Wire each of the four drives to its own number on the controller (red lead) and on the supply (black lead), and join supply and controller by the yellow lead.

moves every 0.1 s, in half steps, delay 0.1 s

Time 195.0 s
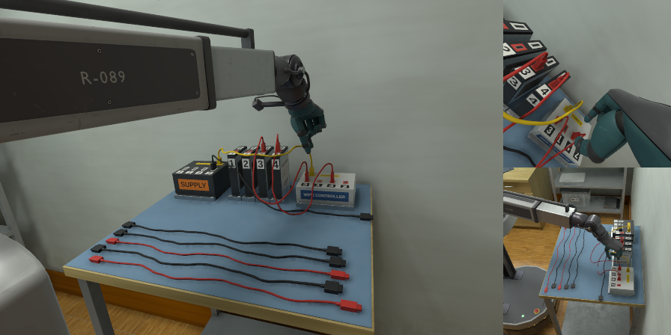C518 R535555442522597493535499594013t515525622i515570623m506536587r492531578l482532570e503505398

R431456427496500494500
R425462431495500491500
R417470440494500489500
R408484461494500489500
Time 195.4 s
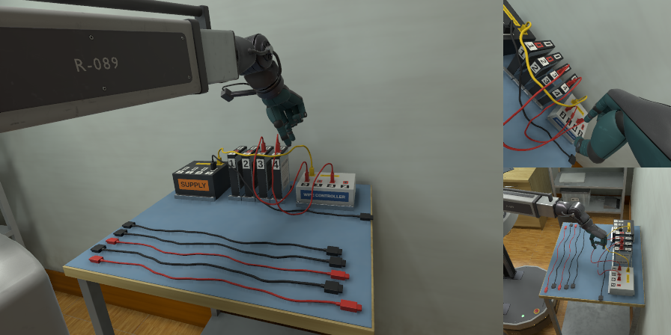C518 R519545426528596491535499594013t515525622i515570623m506536587r492531578l482532570e486497382

R399500481494500489500
R398514509494500489500
R402524530494500489500
R422522530493500491500
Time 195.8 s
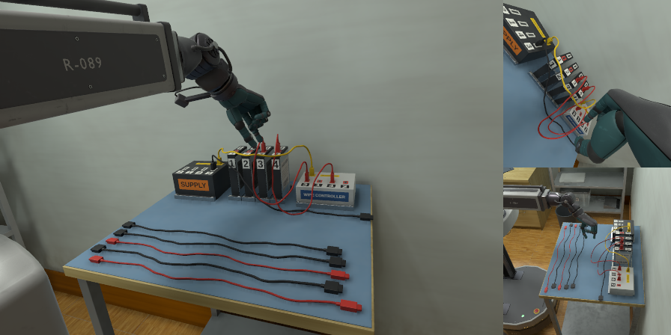C518 R496545422538592487535499594013t515525622i515570623m506536587r492531578l482532570e459499379

R439516520497500492500
R446514514498500495500
R446514514498500495500
R447514512496500494500
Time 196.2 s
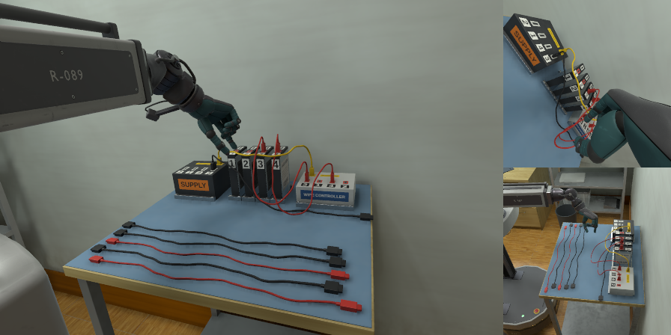C518 R483548425543589485535499594013t515525622i515570623m506536587r492531578l482532570e449502381

R445514507496498494500
R444514504498498495500
R444514504498500495500
R445514502496500494500
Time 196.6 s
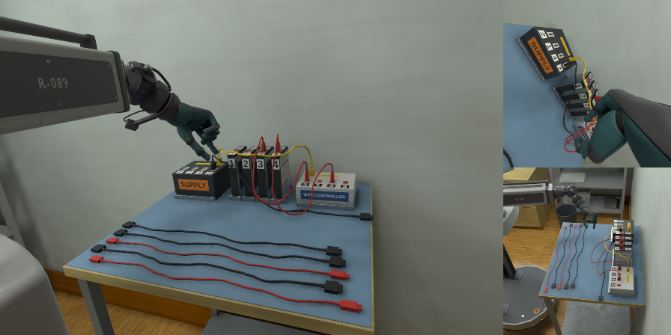C518 R470551427548586483534499594013t515525622i515570623m506536587r492531578l482532570e437505383

R446514499496500494500
R445516496498500495500
R445514496498500495500
R447514492496500494500
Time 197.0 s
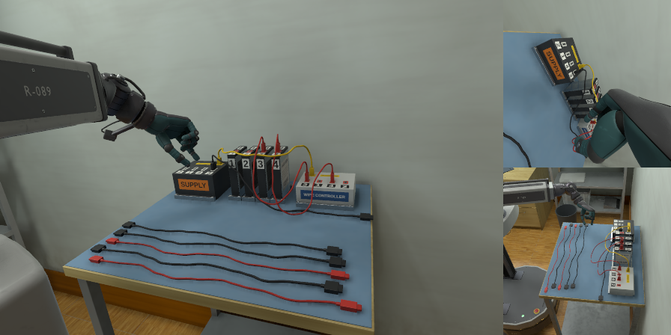C518 R456554426553583481534499594013t515525622i515570623m506536587r492531578l482532570e423509384

R448514489496500494500
R448514489498500495500
R446516490496500494500
R431526494495500491500
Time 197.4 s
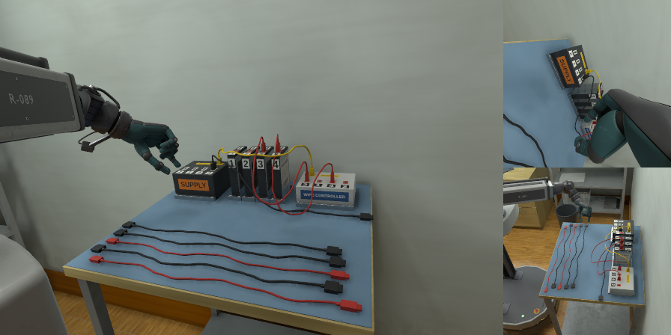C518 R445557424557580480534499594013t515525622i515570623m506536587r492531578l482532570e414512382

R412538502494500489500
R407550515495500487500
R412558523493500486500
R419566531493500486500
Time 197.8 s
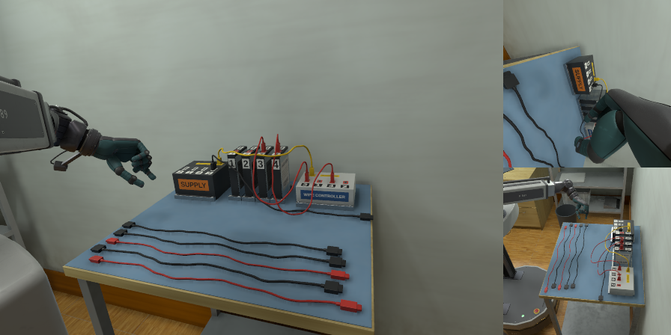C518 R427565424564573478534499594013t515525622i515570623m506536587r492531578l482532570e396521385

R427572534495500487500
R430576536494500489500
R437572536494500489500
R451558529495500491500
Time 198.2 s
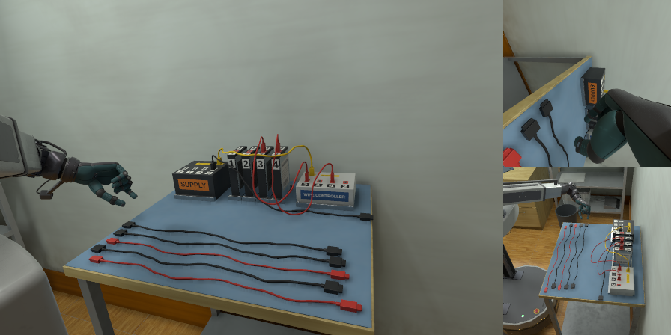C518 R410580431572564474534500594013t515525622i515570623m506536587r492531578l482532570e377537395

R465542520498500495500
R482522512499498497500
hold
hold
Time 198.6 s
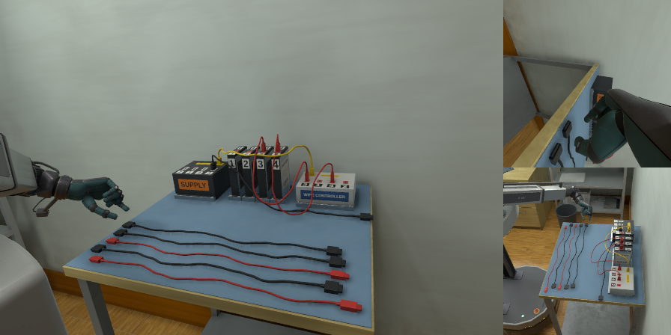C518 R402590436576559473533500594013t515525622i515570623m506536587r492531578l482532570e368548401

R504500502
hold
R502500501
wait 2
R506522501500502500500
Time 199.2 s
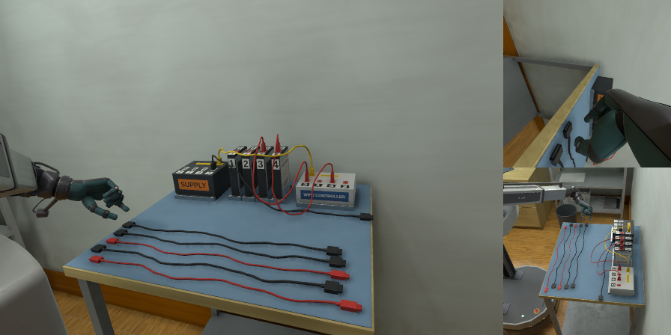C518 R402590436576560473533500594013t515525622i515570623m506536587r492531578l482532570e368548401

R512544498500504500500
R517540496
R522524494
R525512491
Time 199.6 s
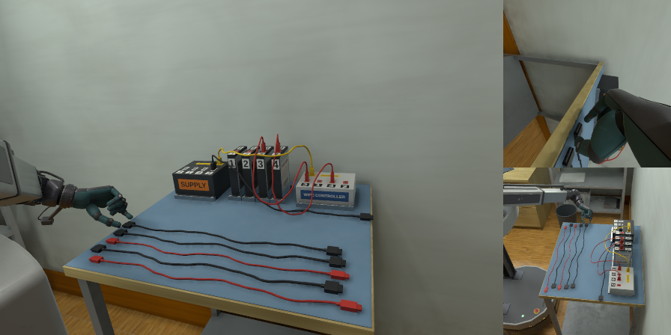C518 R404596435575559472535500594013t515525622i515570623m506536587r492531578l482532570e369554402

R524506491
R516504494
hold
Rt503499500
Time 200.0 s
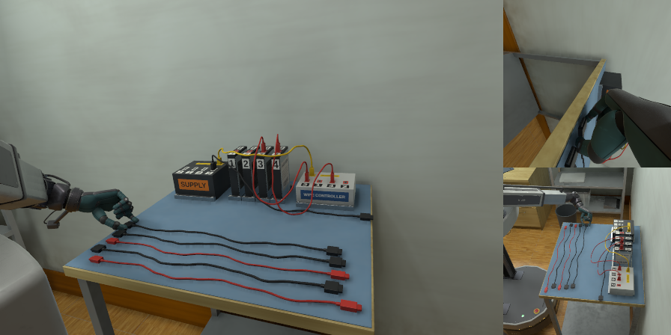C518 R408598433575559472535500594012t513526622i515570623m506536587r492531578l482532570e373555400

hold
Rt502502500i500499500
R504504502501500503500t502504501i500495500
R504504502502500505500
R504502502501500507500t503505500i501494499
R504502502501500507500t503507499i501493499
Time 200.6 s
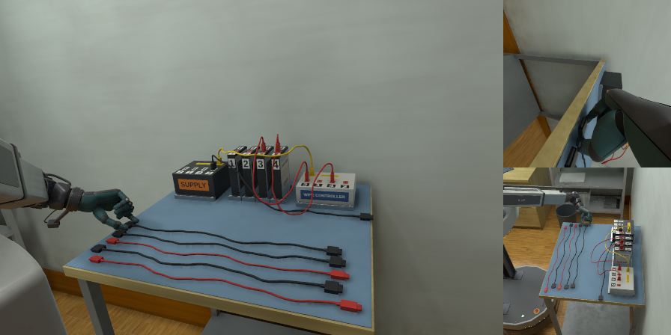C518 R408598434574561473535500594010t512527623i515568623m506536587r492531578l482532570e373554400

R503504499503500508500i501495499
R503504499503500508500t502506500i500498500
R504500500503500512500t503503499i501499500
R504496500506500518500t503506498i501494499m500499498r500500497l501500499
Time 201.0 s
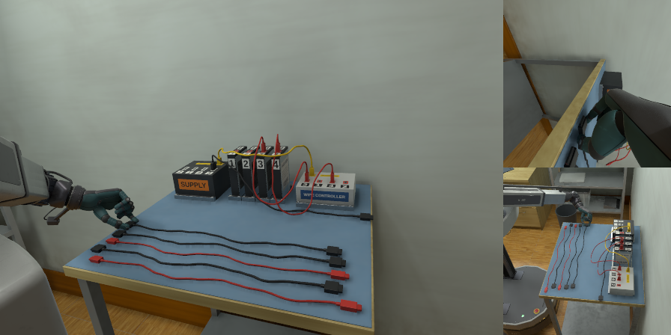C518 R408598433571566474535500594006t512531622i515568623m506536587r492531578l482532570e375553399

R504494500509500525500t504510496i502489498m500498496r500499496l501499496
R506494501512500533500t503511497i502488498m500498496r500499496l502499496
R507494499513500536500t502507498i501492499m500498496r500499496l502499496
R507494499513498536500t501504499i500496499m500498496r500499496l501499496
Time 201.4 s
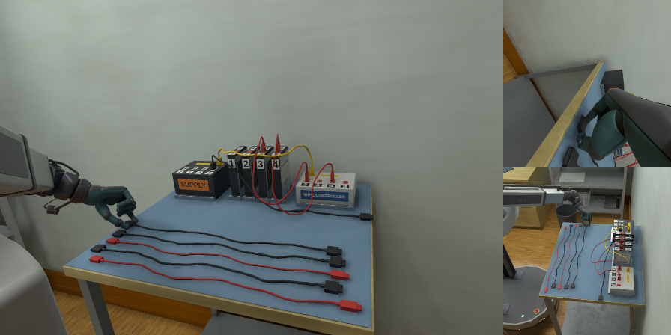C518 R408597433552583480535500594003t514532622i516566623m506534583r492530574l483531566e384544394

R507494499515500537500m500499496r500499496l501499496
R510496498515500537500m500499496r500499496
R510498498513500536500r500500496l500500499
R507498499513500536500i501495499m500500497
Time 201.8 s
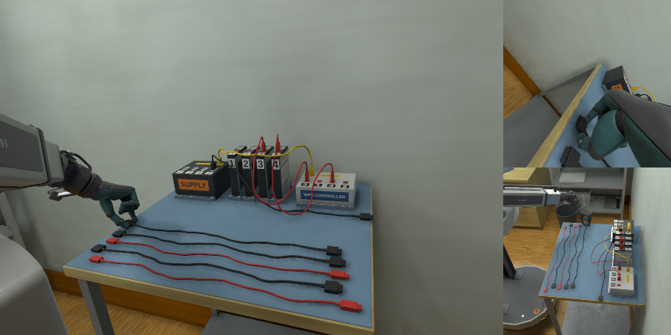C518 R409597433531594489535500594003t514531622i515567623m506533579r492529571l483530562e393540390

R509498499513500536500
R510498498514500534500
R510500498514500534500
R507502499513500536500
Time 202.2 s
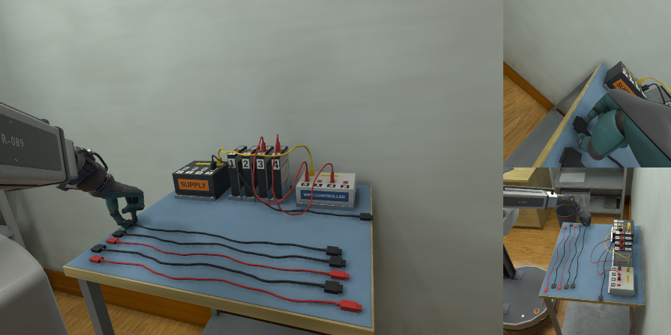C518 R409597433505600498535500594003t514531622i516566622m506533576r492529569l483530562e405537384

R509500499513500536500
R510500498513500536500
R508502497513500536500t500504499r500500498
R507502499515500537500
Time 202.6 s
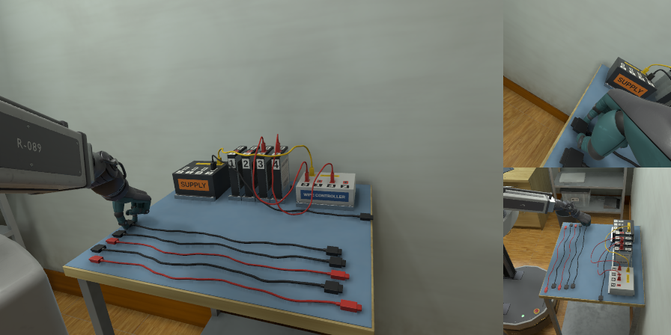C518 R409597433478597508535500594003t514531622i516566622m506533576r492529569l483530562e416539379

R509504499515500537500t500505499
R510504498513500536500t501506498i501494499m500500499r499500498l501501500
R507506499513500536500t501508498i501492499m500499497r499500497l501501499
R504506500513500536500i501491499m501499496r500500496l501500498
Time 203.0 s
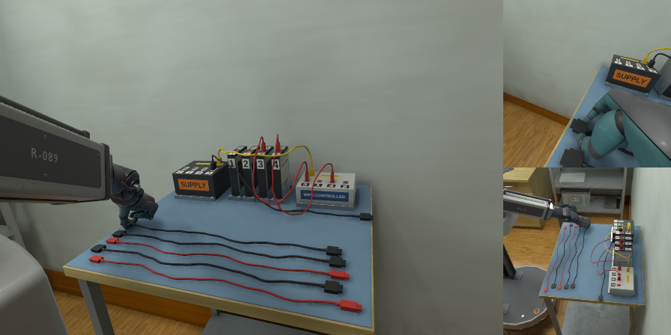C518 R410597433449584519535500594003t514532622i516566623m506533575r492529568l483531561e429545374

R506506501513498536500t500509497i501489498m501499496r500500496l501500498
R504506500512498533500t500510497i501488498m500500497r500500496l501500498
R502504501508500523500m500500498
Rr500500497
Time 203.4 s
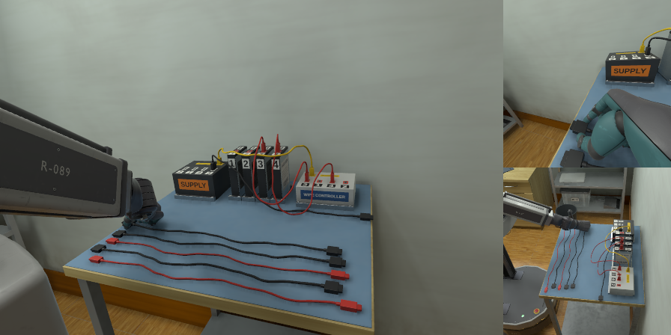C518 R410597433433570524534500594002t514532622i516566623m507533571r492529565l483531558e435551372

Rm500500499
hold
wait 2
R500472504
R502440510501498498500t500517494i502484496
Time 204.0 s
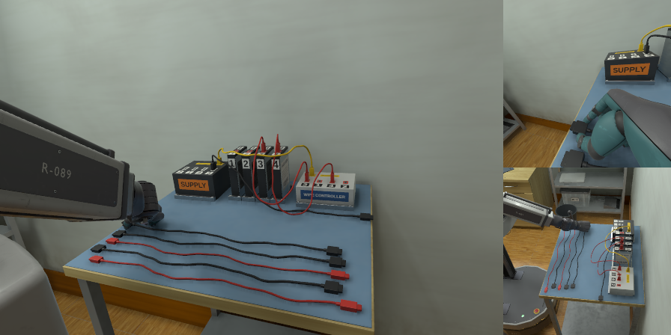C518 R410596433432569525535500594002t514531622i516565623m507533570r492529564l483531557e435552372

R509420525498498490500t501514495i502488497
R519408541493500482500t502516494i502485496
R528404542488500473500t503518493i503483495
R532404533486500466500t504520493i503480495
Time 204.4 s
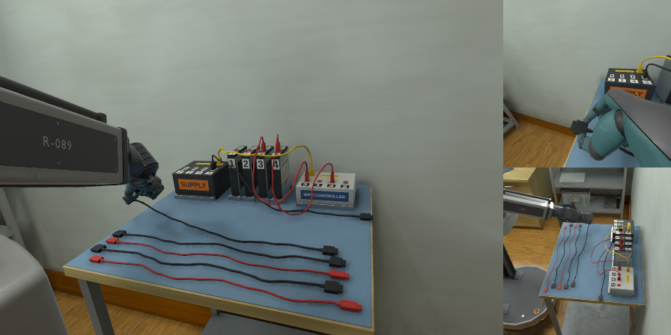C518 R413578439439576522534500594002t512532622i516565622m507533570r492529564l483531557e435536376

R533406520487502464500
R532408512489502465500
R535408515487502464500t503519493
R537412526487500464500
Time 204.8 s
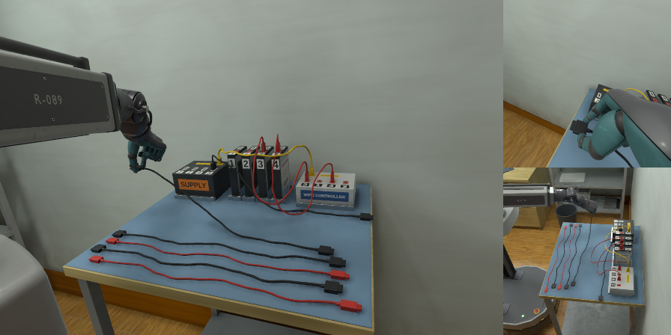C518 R421557443463592514535500594002t513532622i516565623m507533570r492529564l483531557e433513383

R540422539487500464500
R546432550485500463500
R555446565484500465500
R564462575486500466500
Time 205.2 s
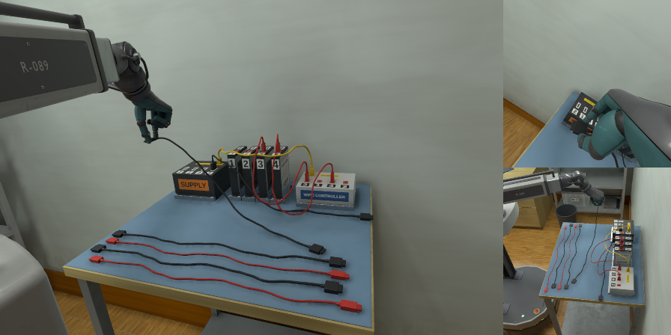C518 R431540452489599504536500593002t512532622i516565623m507533570r492529564l483531557e430494395

R569474582488500467500
R570486585489500469500
R569496584489498469500
R563506577487498468500
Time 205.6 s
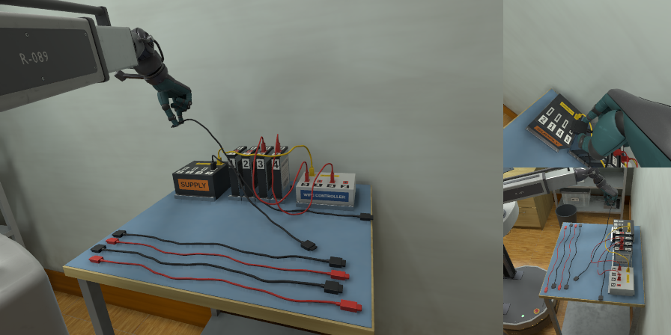C518 R449535471516599494536500593002t512532622i516565623m507533570r492529564l483531557e434487422

R549524562486500466500t504520492
R533546545487500464500
R513564525488498462500
R502578512486498461500
